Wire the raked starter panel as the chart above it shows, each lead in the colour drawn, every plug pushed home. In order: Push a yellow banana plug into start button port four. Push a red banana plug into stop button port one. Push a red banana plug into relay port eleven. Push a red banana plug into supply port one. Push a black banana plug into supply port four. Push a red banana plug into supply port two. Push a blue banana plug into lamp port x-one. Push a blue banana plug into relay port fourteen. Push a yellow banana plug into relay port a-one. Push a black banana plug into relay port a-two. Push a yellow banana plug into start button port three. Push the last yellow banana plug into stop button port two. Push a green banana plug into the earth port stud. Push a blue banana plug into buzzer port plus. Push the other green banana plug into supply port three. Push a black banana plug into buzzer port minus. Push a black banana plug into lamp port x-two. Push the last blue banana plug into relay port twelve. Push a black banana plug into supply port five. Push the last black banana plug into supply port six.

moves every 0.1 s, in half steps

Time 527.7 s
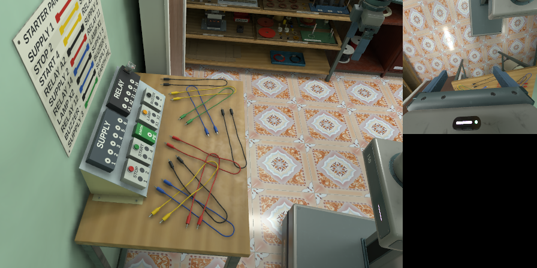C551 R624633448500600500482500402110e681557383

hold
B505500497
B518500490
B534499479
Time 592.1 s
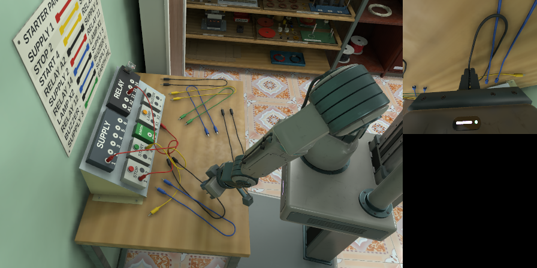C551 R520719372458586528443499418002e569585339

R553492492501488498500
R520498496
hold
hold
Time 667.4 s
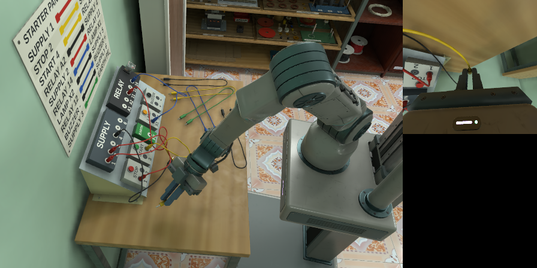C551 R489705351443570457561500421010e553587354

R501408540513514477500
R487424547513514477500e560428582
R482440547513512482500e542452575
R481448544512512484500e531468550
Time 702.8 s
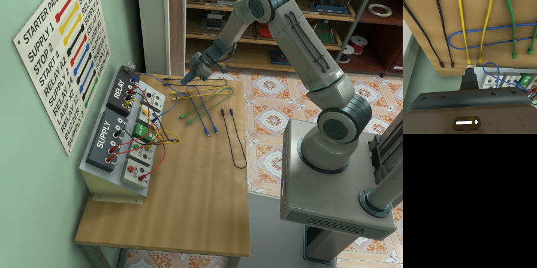C551 R493712484433572482526500403000e553599446

R486538491
R492520494
hold
hold
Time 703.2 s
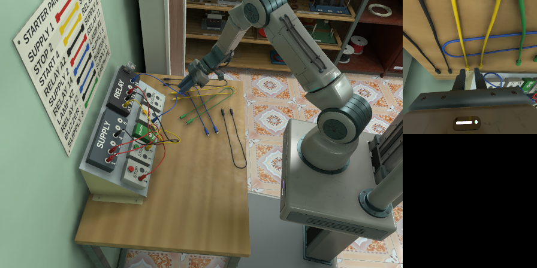C551 R491718483431570481526500404021e551603448

hold
hold
hold
R492498470502508501500
R487498443503516499500
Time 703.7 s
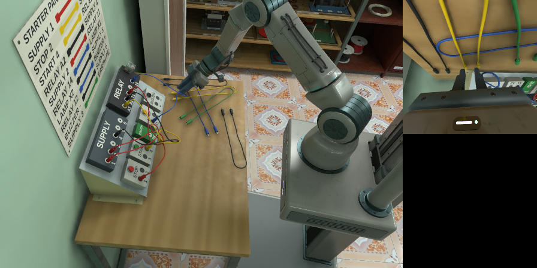C551 R491717479431570484522500403021e551602447

R490498451
R496500480
hold
hold
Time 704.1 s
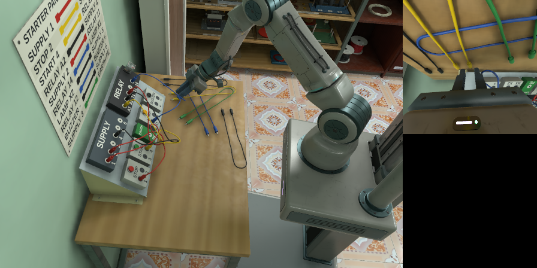C551 R490717475431571487519501402021e551599443

R500498500
hold
hold
R500500500
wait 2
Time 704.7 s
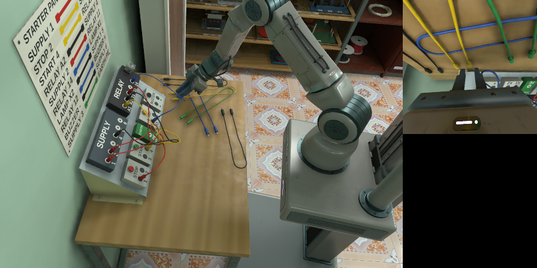C551 R490717475431571487520501402021e551599443

hold
R499500497
hold
R500500500
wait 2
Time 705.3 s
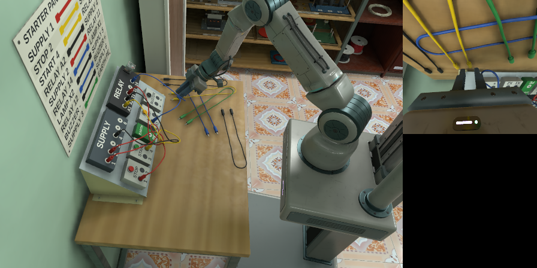C551 R490717475431571487520501402021e551599443

hold
hold
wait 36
R500502500500494500500
R502506501497486501500
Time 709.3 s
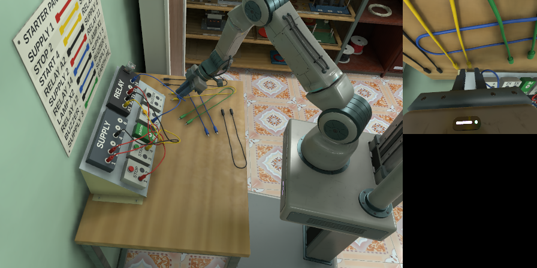C551 R490718475431571484523501403021e551600444

R503508504497482501500
R505510504498486499500
R502510501
R501512498
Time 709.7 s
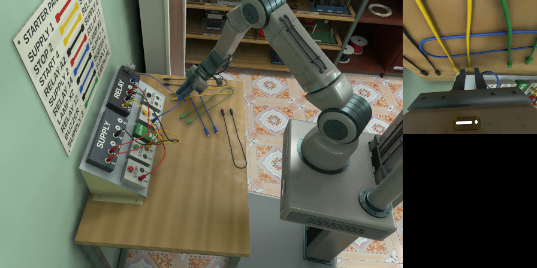C551 R490720475433571478530499405021e550603446

R500512500
R500512500
R500512500
R500512500
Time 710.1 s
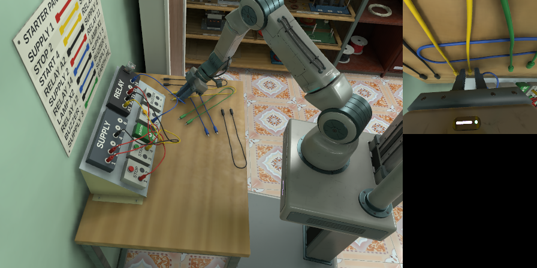C551 R490722475433571478530499405021e549605447

R500512500
R500500500
hold
hold
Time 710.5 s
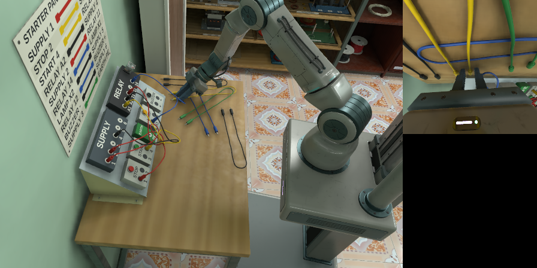C551 R490722475433571478530499405021e549605447

hold
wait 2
R502500501500500500479
hold
hold
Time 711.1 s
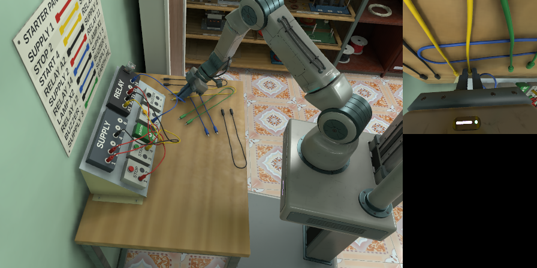C551 R490722475433571478530499405010e549605447

hold
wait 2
R503472499502500501500
R504442500
R511414501
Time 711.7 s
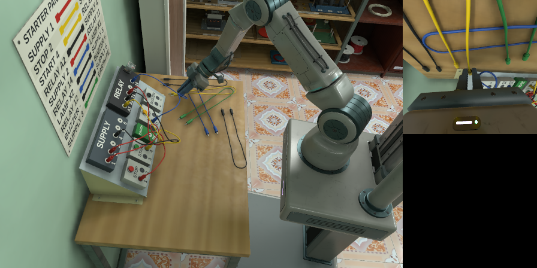C551 R491714475432571479530500405010e551600445

R514402498502502496500
R511398485503504488500
R505402467506506478500
R496412449507508472500
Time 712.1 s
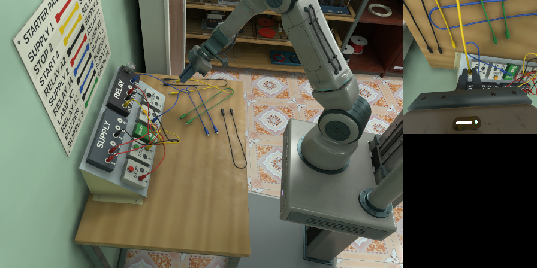C551 R493693471440578484527500404010e558584432

R490422438508508469500
R487432425507510466500
R484442417507510466500e503466391
R483450410507510468500e500478398
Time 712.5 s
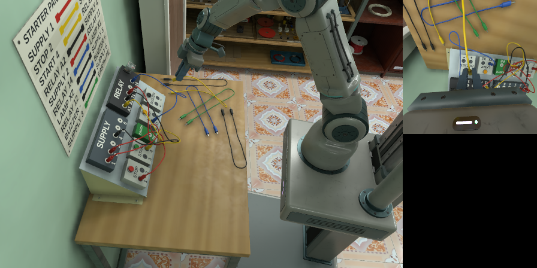C551 R491680457457590491521500402010e562573410

R481460405506508469500e500488407
R482468403505508471500e496496416
R482476398503510470500
R481486396502510472500
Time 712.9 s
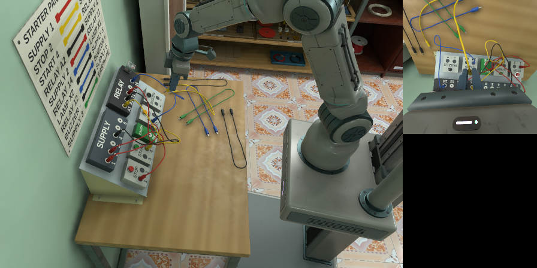C551 R487672433481598498514500401010e561571391

R481494396501510474500
R481500396501510474500
R479502395502510477500
R479508395501510479500e471532440
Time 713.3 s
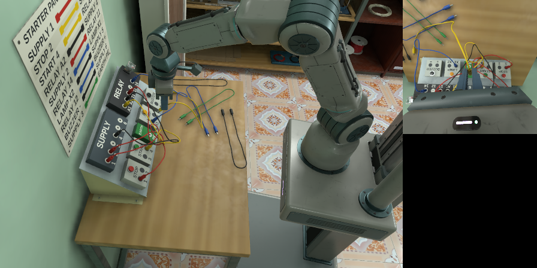C551 R483672410499600501507501400010e557575378

R481514396500512478500
R479522397499514479500
R477532405500512482500
R477556438499510488500
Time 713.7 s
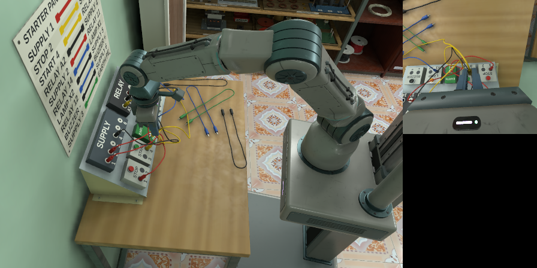C551 R479678389513599501498501400010e550584367

R474580472499506493500
R474584503e452554495
R476572517498502499500e457548502
R482554520
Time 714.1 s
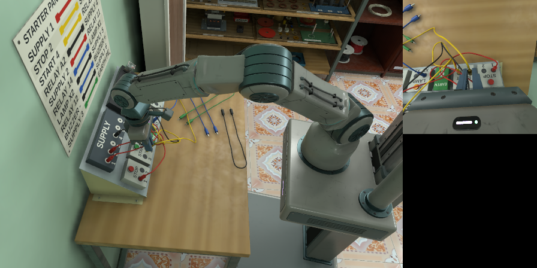C551 R474695390516599499495500400010e540595365

R488538516
R494520508
hold
hold
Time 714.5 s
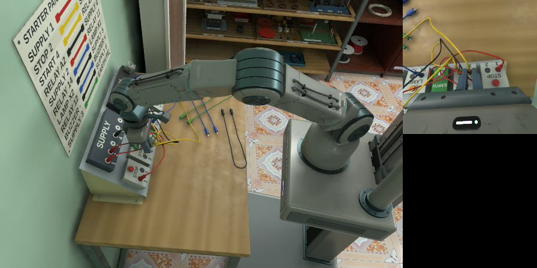C551 R473699391516599499495500400010e537599366

hold
hold
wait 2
R502504501
R504508500
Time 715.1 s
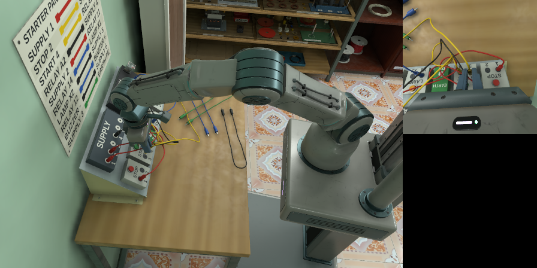C551 R473699391516599499495500400010e537599366

R506512501
R506512501
R504510500
R504510502
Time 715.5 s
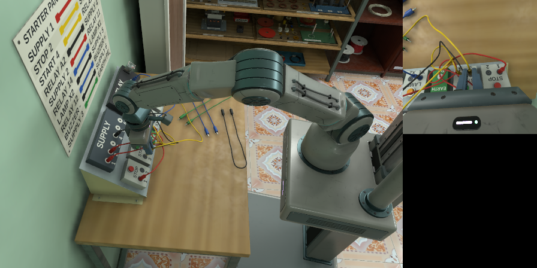C551 R474701391516599499495500400010e536599366

R502510501
R498510499
R496510500
R493510501
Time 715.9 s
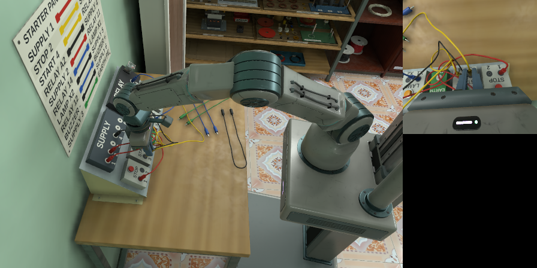C551 R474703391516599499495500400010e536600366

R493510501
R491512500
R491514500
R500500500500500500500
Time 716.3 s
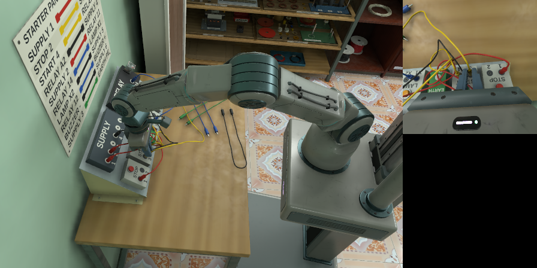C551 R473704391516599499495500400010e534602366

hold
hold
hold
hold
hold
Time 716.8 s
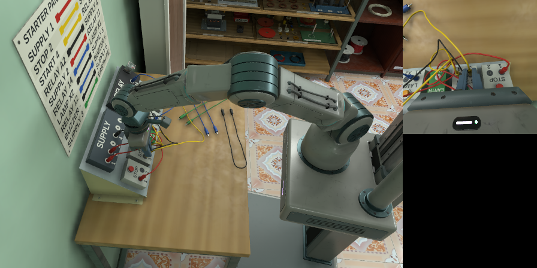C551 R473704391516599499495500400010e535601366

R502498501502500501500
R504496502
R504494500
R504492502500500500500
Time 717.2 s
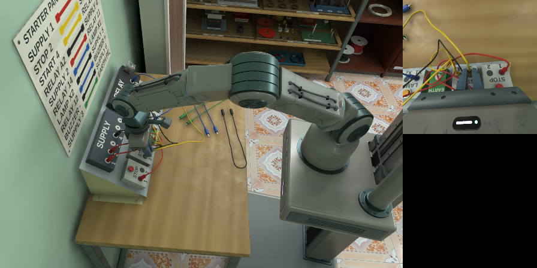C551 R473704391516599500495501400010e535601366

R500492500
R496496500
R493504501
R493508501
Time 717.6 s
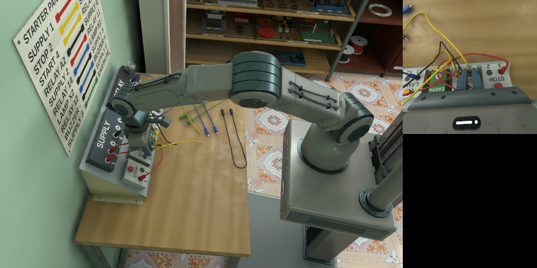C551 R473703391516599500495500400010e535601366

R491512500
R500502500
R500500500
hold
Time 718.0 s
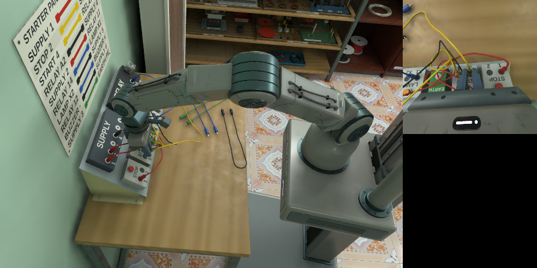C551 R473704391516599500495501400010e535601366

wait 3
R500498500
R502496501499500502500
R504494500
R509496500
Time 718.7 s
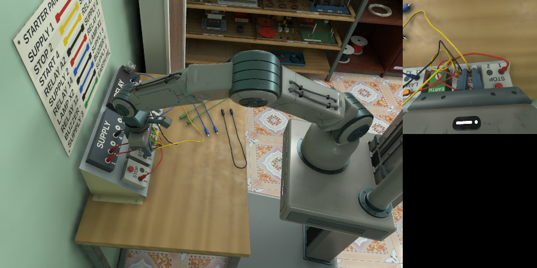C551 R473704391515599499495500400010e536600366

R510500498
R504506500
R500508500499500497500
R496512500
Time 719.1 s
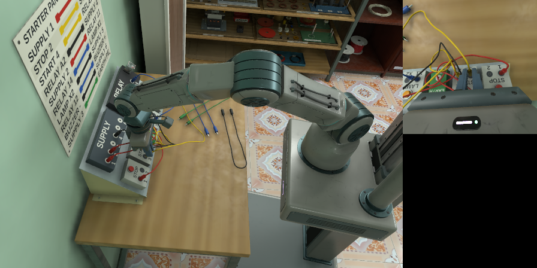C551 R474704391515599499495500400010e536600366

R491514500
R500500500500500500500
R500502500
hold
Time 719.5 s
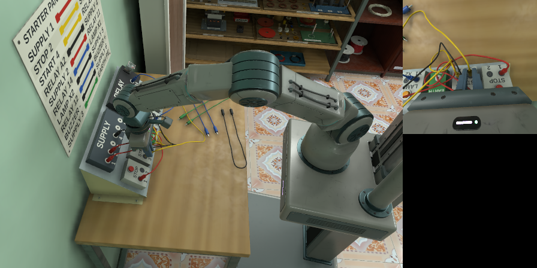C551 R474704391516599499495500400010e535600366

hold
hold
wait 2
R503500499
R504496500
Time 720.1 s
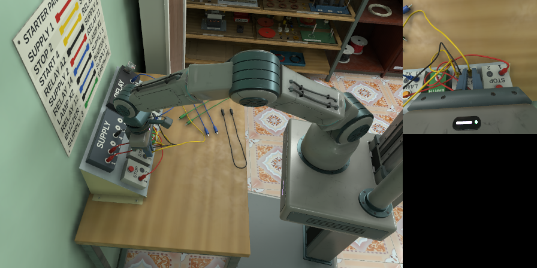C551 R474704391516599499495500400010e535600366

R503494499
R500490500500500500500
R496488500
R493490501
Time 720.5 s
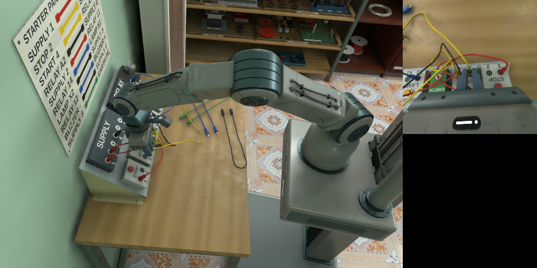C551 R473703391515599499495500400010e536600366

R491496500
R491504500
R491508500
R500500500500500500500
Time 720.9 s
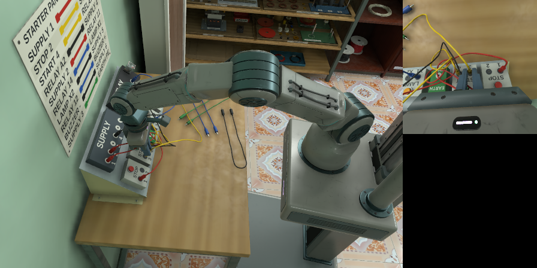C551 R472703391516599499495500400010e535601367

R500500500
hold
hold
hold
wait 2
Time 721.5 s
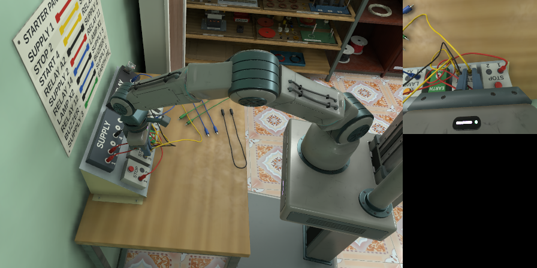C551 R472703391516599499495500400010e535601367

R500498500501500503500
R502494501
R506496501
R509500500
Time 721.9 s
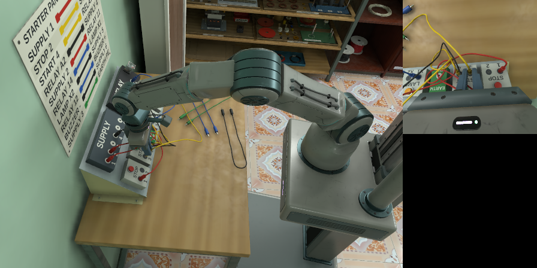C551 R473702391515599500495500400010e536599367

R511506501
R509508500500500500500
R509508500
R506510501
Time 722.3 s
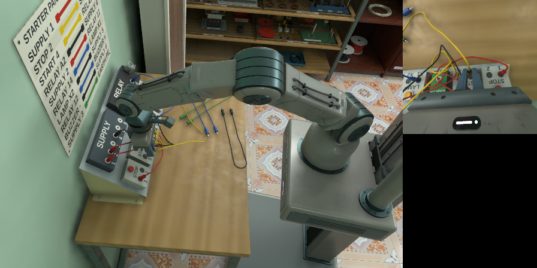C551 R475703391515599500495500400010e537598366

R500510500
R495510502
R491510500
R488514501
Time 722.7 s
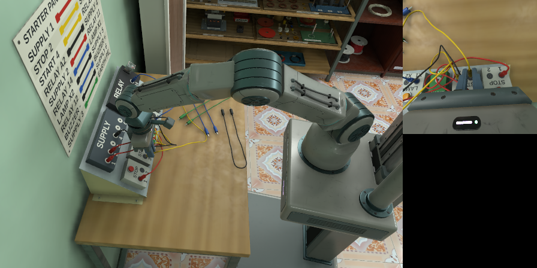C551 R475705391516599499495500400011e536600367

R500500500
hold
hold
hold
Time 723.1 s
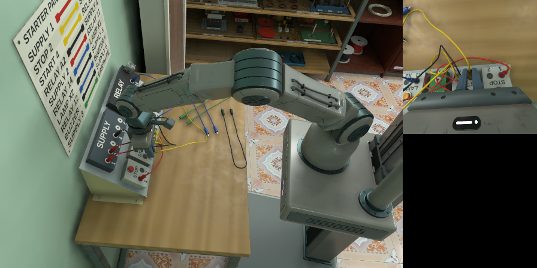C551 R475705391515599500495500400010e536599366

hold
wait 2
R502496501
R504492500498500499500
R501490498
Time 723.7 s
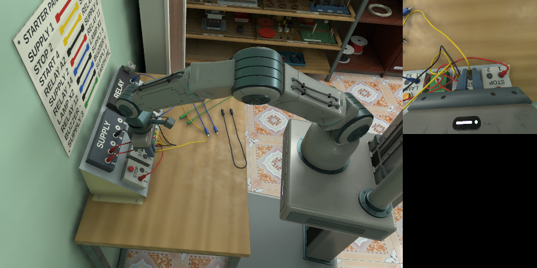C551 R475704391515599499495500400010e536599367

R495490497
R491496496
R492502498
R493508501
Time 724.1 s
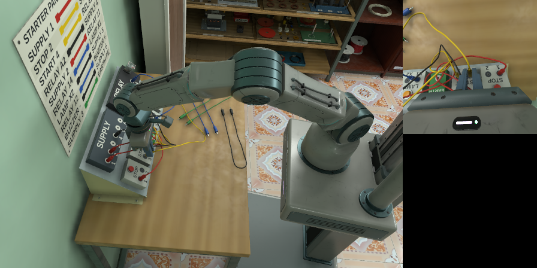C551 R474703390516599499495500400010e536599367

R489512499
R498500499500500500500
hold
hold
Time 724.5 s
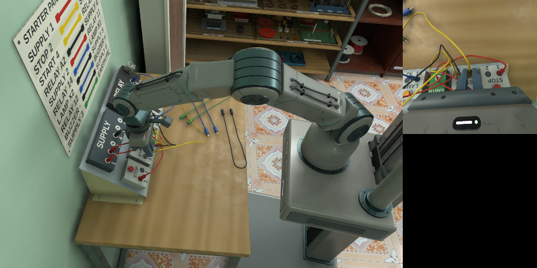C551 R474703390517599499495500400010e536599367

hold
hold
hold
R500500500501500503500
R502498501
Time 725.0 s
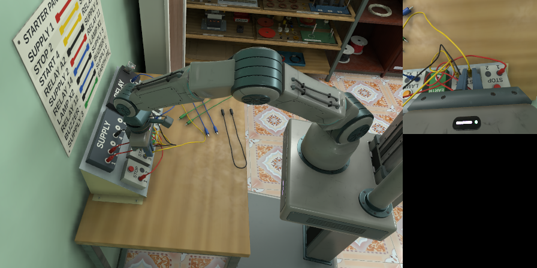C551 R474703390515599499495500400010e536599367

R504496502
R504496506
R502498510
R498502508
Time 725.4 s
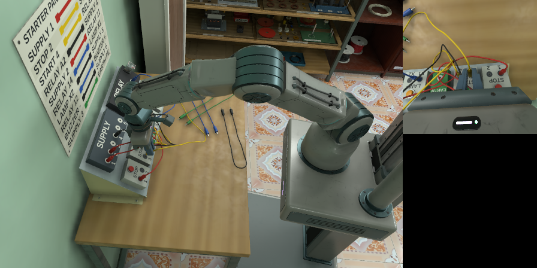C551 R474702392515599499495500400010e537598367

R496508505
R493510501
R493510501
R488514501
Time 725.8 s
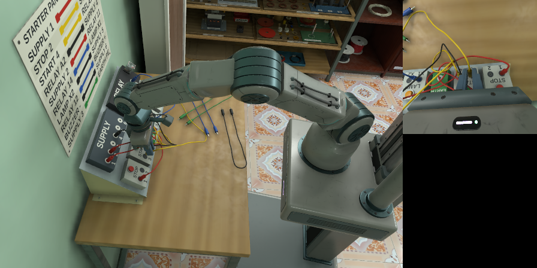C551 R474703392516599499495500400010e536599368

R498500499
R497498501501500503500
hold
R500500500
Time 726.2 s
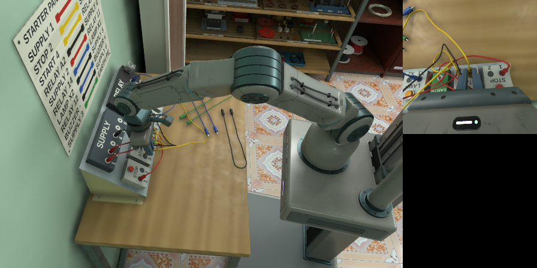C551 R474703392515599499495500400010e536599368

hold
hold
hold
R507492499
R512484499
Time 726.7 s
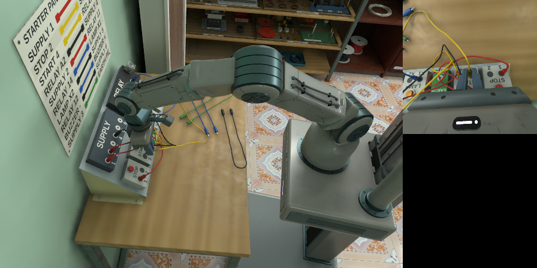C551 R475702392516599499495500400010e536598367

R511486501
hold
hold
hold
R500500500
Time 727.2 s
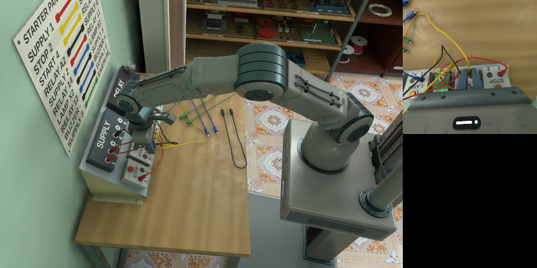C551 R476701392516599499495500400010e538597367

R501504498
R504508497
R504510495
R504510497500502500500
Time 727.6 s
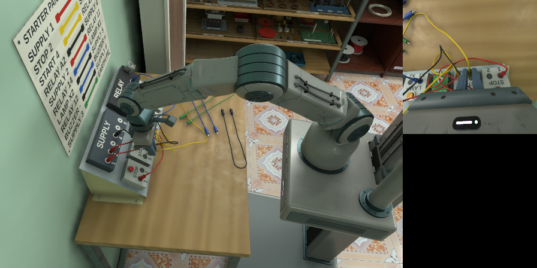C551 R476702391516599500495500400010e537597367

R499510497
R496510500
R493510501
R493508501
